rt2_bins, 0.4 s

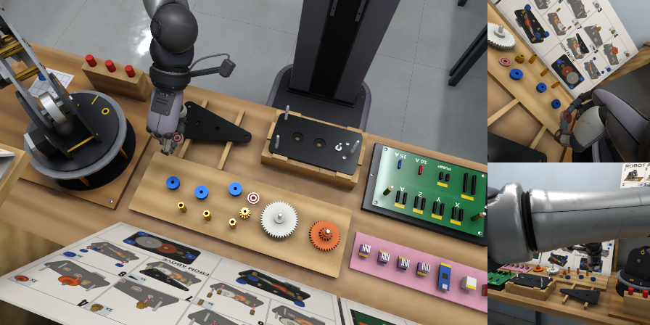R 557 -240 87, 0 0 -100, 100 -5 0, 9, tips 14 24 90, 15 53 92, 5 37 54, -8 35 49. Base. Camera 809 -19 661, -39 -14 -91, -31 95 -2

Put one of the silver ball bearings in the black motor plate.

0 96 195 130 128 128 119 255 128 128 128 128 128 128 128 128 128 128 128 128 128 128 128
